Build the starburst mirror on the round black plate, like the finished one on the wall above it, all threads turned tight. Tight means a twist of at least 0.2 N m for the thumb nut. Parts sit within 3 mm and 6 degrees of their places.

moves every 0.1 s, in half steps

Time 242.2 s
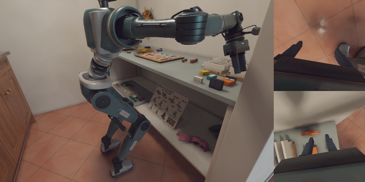C526 R609549385520591465413500450039e539503361 L426701555500600500550500413110e425572552

B499488483
B500492490
hold
hold
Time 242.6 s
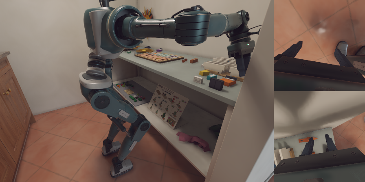C526 R608549378519591464412500452039e537503354 L430701554500600500548500412110e429572549

hold
hold
hold
R507506498500500500460
R516512497
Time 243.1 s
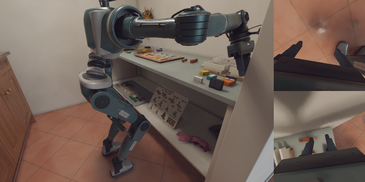C526 R609549378519591464412500452035e537503355 L430702554500600500548500412110e429572550

R531524497
R540532496500498500500
R536536496
R525534496
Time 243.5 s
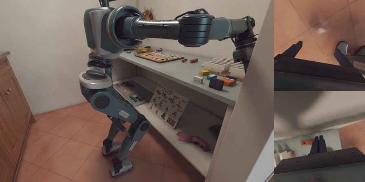C526 R616555377519591464412499452000e541505358 L430702554500600500548500412110e429572550

R511538498
R504546500
R500552500
R500552500
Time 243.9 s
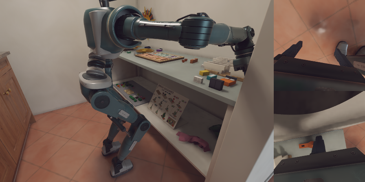C526 R617564377519591464412499452000e543507359 L430702554500600500548500412110e429572550

R500540500
R499526502
R496512505
R494504511
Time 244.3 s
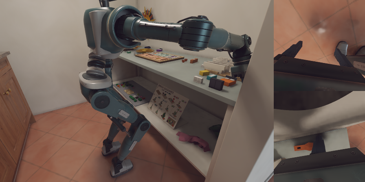C526 R617571377519591464412500452000e543508360 L430702554500600500548500412110e429572550

R492500516
R488500521
R486500525
R486500525
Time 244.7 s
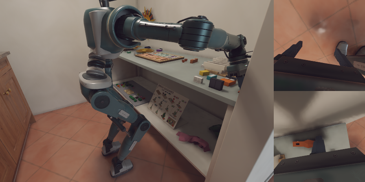C526 R615571381519591464413500452000e543508360 L430702554500600500548500412110e429572550

R486500525
R486500525
R486500525
R486500525
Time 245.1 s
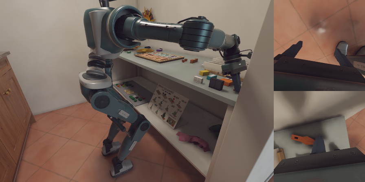C526 R612570387520591464413500452000e544508360 L430702554500600500548500412110e429572550

R489502519
R493500514
R496494505
R500484500500500500540
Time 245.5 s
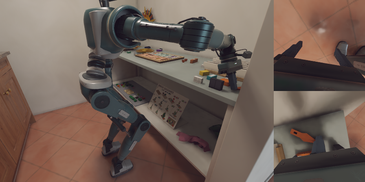C526 R610570390519591464413500452000e544509361 L430702554500600500548500412110e429572550

R501460496500500500540
R503438497500500500540
R501420496500500500537
R501416498
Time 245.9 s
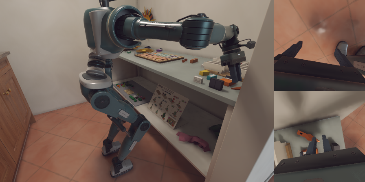C526 R611558389520591464413500451025e543506360 L430702554500600500548500412110e429572550

R500432500
R500456500
R500480500
hold
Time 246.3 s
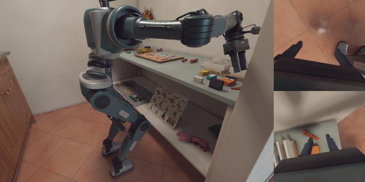C526 R611548389520591464413500451044e543505360 L430702554500600500548500412110e429572550

R500500500
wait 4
R501502503
hold
R500502500
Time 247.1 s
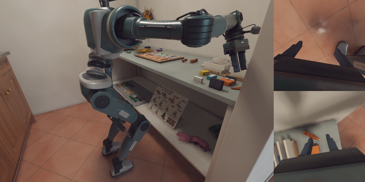C526 R611548389519591464413500452044e544505360 L430702554500600500548500412110e429572550

hold
hold
R504500501501490503500
R509500504504478508500
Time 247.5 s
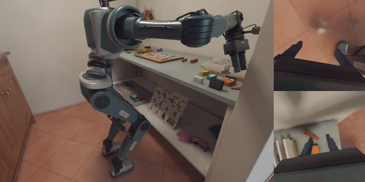C526 R611548389520592466415499447044e544505360 L430702554500600500548500412110e429572550

R517500506506460513500
R524502509509444516500
R528502511511430515500
R530502511512426513500
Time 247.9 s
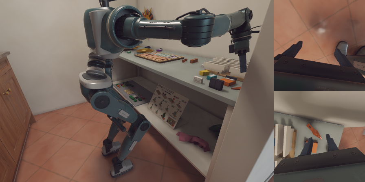C526 R616549391521596481444496417044e544505360 L430702554500600500548500412110e429572550

R531500509511426511500
R528500511510432508500
R521500508507448505500e503494503
R511500504504466501500
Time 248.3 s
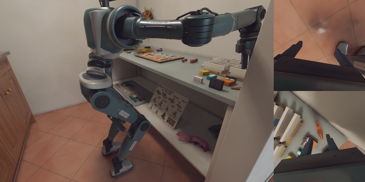C526 R621549393520598496484500401044e544504361 L429702554500600500548500412110e429572549

R506500502503484499500
hold
R500500500500500500500
R500500500
R500502500
R503512497
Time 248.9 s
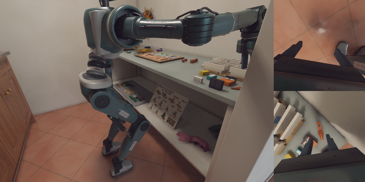C526 R622549393521598498488500401044e544504361 L430702554500600500548500412110e430572549

R506526496497500501500
R508550495
R505568498
R503580497
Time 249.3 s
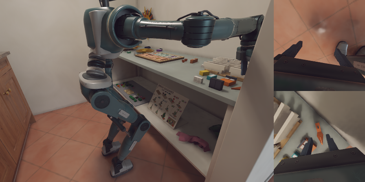C526 R623558392520598497489499401044e545506361 L430702554500600500548500412110e430572549

R500576500
R500560500
R500536500
R500516500
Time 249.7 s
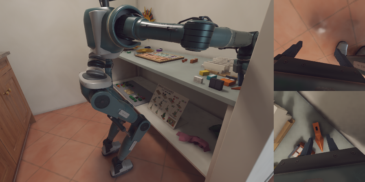C526 R623571392520598497489499401044e545509362 L430702554500600500548500412110e430572549

hold
hold
R500500500500498500474
hold
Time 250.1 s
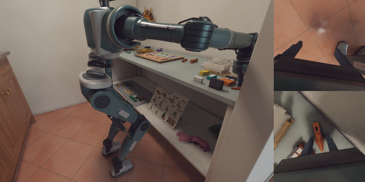C526 R623572392520598497489499401038e545509362 L430702554500600500548500412110e430572549

hold
hold
hold
hold
R500486500
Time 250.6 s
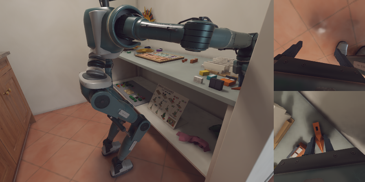C526 R623572392520598497489499401028e545509362 L430702554500600500548500412110e430572549

R500470500
R500444500
R499424502
R498414506500504500500
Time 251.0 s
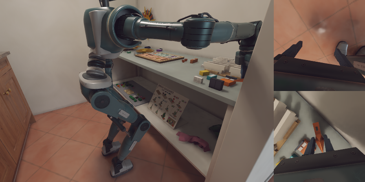C526 R623559392520598497489499401028e545507361 L430702554500600500548500412110e430572549

R497422514500510500500
R494446538501524503500
R493470566502538505500
R489488592504554506500e544498548
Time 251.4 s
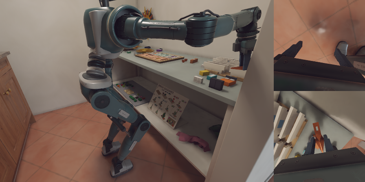C526 R622549402517598494469500405028e548505365 L430702554500600500548500412110e430572549

R485496608504566506500
R482500615502570505500
R482500615500570504500
R485500614501572503500
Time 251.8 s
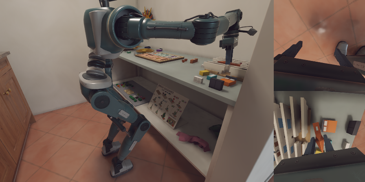C526 R619549426510599488427499432028e558506379 L430702553500600500548500412110e429572550

R485500614499572502500
R482500615498572499500
R483500613496570499500
R485500610494568498500
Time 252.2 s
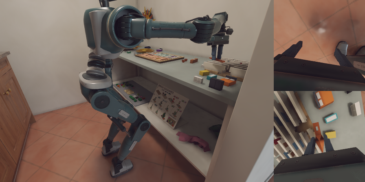C526 R616549450503598483403499477028e565506400 L430702554500600500548500412110e429571550

R485500601494562498500e513482603
R489500575497546497500e508478576
R493498547497530497500
R499500521499516497500
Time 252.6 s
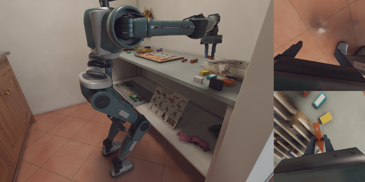C526 R614549464499598479400500506028e567504417 L430702554500600500548500412110e429572549

hold
R500500500
hold
hold
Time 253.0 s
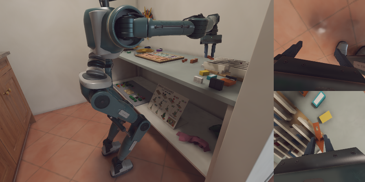C526 R614549464499598479400501508028e567504418 L430702554500600500548500412110e429572549

B500502502
R500500500499500502500 B501505505
B502510509
B502514513
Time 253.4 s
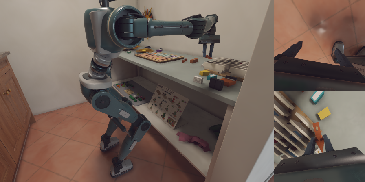C526 R613549470499598479400500506028e567503422 L427701556500600500549500413110e427572551

B503517517
R500498500 B503520520
B504524523
B504527526
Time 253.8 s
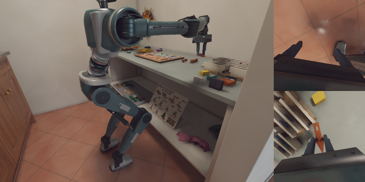C526 R609549488500598479400500500028e566503436 L418701563500600500554500416110e420572557

B505530529
B505533532
B505535534
B505536536
